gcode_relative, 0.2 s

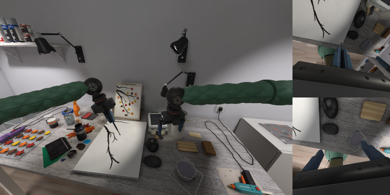R 554 -221 1043, 4 2 -100, 8 -100 -2, 110. L 657 90 1080, -11 -32 -94, -13 -93 34, 7. Base. Head -10 24. Camera 153 -17 1435, 90 -16 -41, -18 -98 0

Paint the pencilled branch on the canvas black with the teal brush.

T1 G91 G1 X-2.8 Y0.3 Z-1.4 A-0.9 B1.7 C-3.8 S110.0
T2 G91 G1 X-0.1 Y42.6 Z7.8 A7.5 B-2.6 C3.1 S0.0
